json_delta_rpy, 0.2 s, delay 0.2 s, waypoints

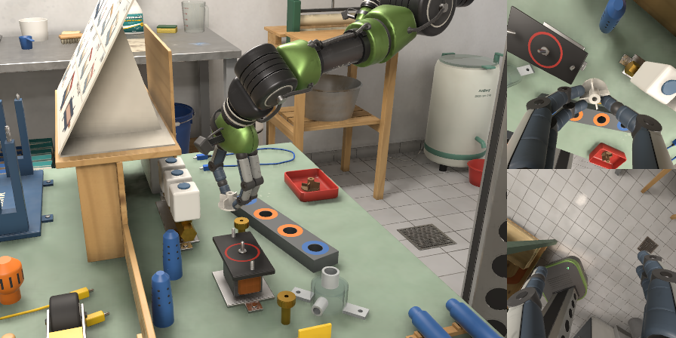R 327 -442 172, 16 -6 -99, -24 -97 2, 126, tips 0 -75 146, 12 74 147, -12 74 147. L 408 536 119, 1 0 -100, 87 -50 1, 21, tips 0 22 145, 12 -18 147, -12 -13 147. Base. Camera 121 1376 548, 27 -88 -39, -96 -29 1

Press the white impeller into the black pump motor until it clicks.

{"right": {"position": {"x": 0.1, "y": -0.4, "z": -0.2}}, "left": {"position": {"x": -42.9, "y": 78.9, "z": -2.0}, "rotation": {"roll": 0.4, "pitch": 0.3, "yaw": -0.7}, "grip": 0.05, "thumb": {"thumb_x": 0.0, "thumb_y": -13.0, "thumb_z": -5.0}, "index": {"index_x": 0.0, "index_y": 11.0, "index_z": -4.0}, "middle": {"middle_x": 0.0, "middle_y": 11.0, "middle_z": -5.0}}, "base": {"forward": -0.1, "left": 0.0, "turn_left": 0.0}}
